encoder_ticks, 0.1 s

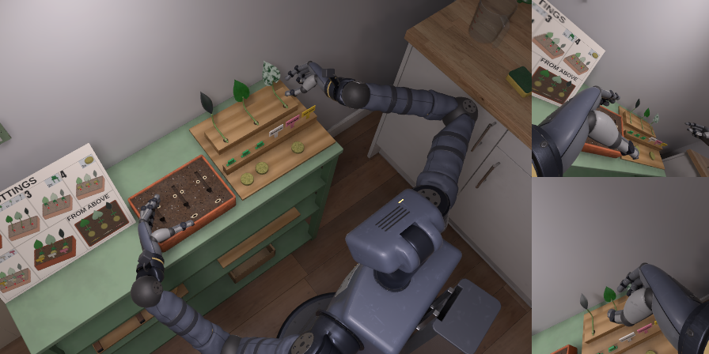R joints 75 79 -59 122 46 -62 119, 582 -341 293, 66 48 -58, 62 -79 6, 26, tips 15 14 125, 15 66 126, 6 43 75, -10 40 66, -22 39 60. L joints 33 13 11 106 69 -81 51, 576 153 254, 1 -98 -19, -100 -2 6, 96, tips 15 12 123, 21 -106 124, 4 -106 125, -13 -107 122, -28 -104 102. Torso joints 617. Base. Camera 56 451 1480, 29 -38 -88, -78 -63 2
2900,2948,1373,3433,2571,1341,3404,26,15,14,125,15,66,126,6,43,75,-10,40,66,-22,39,60,2418,2198,2172,3252,2838,1126,2628,96,15,12,123,21,-106,124,4,-106,125,-13,-107,122,-28,-104,102,617,0,0,2048

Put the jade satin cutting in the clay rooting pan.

2870,2923,1351,3377,2620,1414,3295,16,15,24,125,15,65,125,6,43,75,-10,40,66,-21,39,60,2418,2198,2172,3252,2838,1126,2628,96,15,12,123,21,-106,124,4,-106,125,-13,-107,122,-28,-104,102,617,0,0,2048
